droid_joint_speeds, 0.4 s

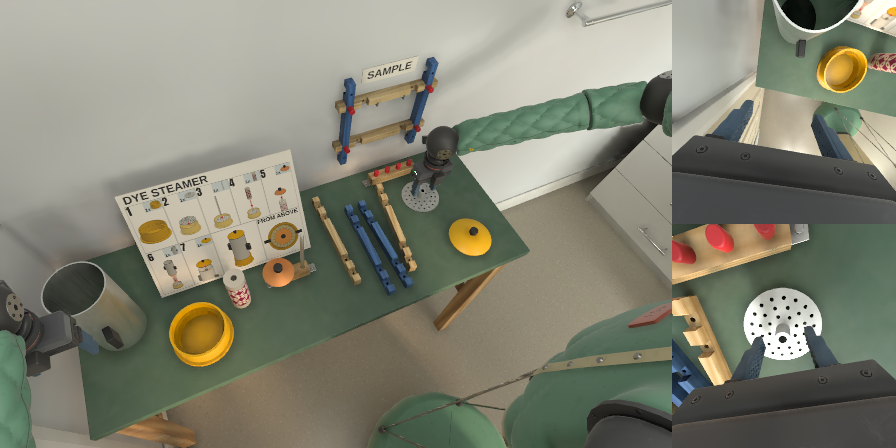R joints 60 54 -94 99 -114 65 -115, 686 -324 41, 0 0 -100, -23 -97 0, 56. L joints 18 67 -14 102 70 -99 3, 667 633 314, 0 0 -100, -22 -97 0, 82. Torso joints 902. Base. Camera 279 400 1051, 39 -36 -85, -60 -80 6

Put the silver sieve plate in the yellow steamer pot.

[-0.03, -0.04, -0.01, -0.07, -0.01, -0.03, -0.02, 0.86, 0.00, 0.00, 0.00, 0.00, 0.00, 0.00, 0.00, 0.25, 0.000, 0.000, 0.000, 0.000]
